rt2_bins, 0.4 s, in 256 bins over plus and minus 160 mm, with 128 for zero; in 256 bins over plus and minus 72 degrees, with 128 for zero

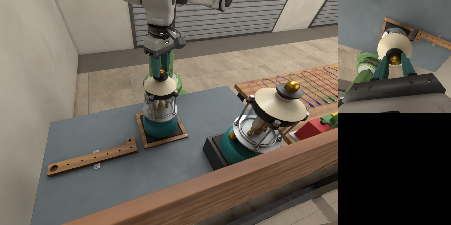R 427 -655 325, 0 0 -100, -8 -100 0, 36. Base. Camera 726 -1026 637, -37 55 -75, 80 60 4

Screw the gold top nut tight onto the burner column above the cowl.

0 128 128 128 128 128 214 158 128 128 128
